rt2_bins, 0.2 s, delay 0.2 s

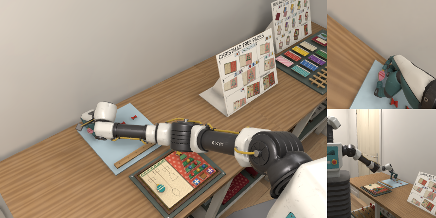R 379 -748 5, 0 0 -100, 38 -93 0, 23, tips 16 20 107, 16 73 108, 6 44 66, -10 41 59, -21 41 54. Base. Camera 460 111 1008, -30 -64 -71, -94 34 9

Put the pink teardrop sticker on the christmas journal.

0 128 128 147 128 128 128 205 128 128 128 128 128 128 128 128 128 128 128 128 128 128 128 128 128 128
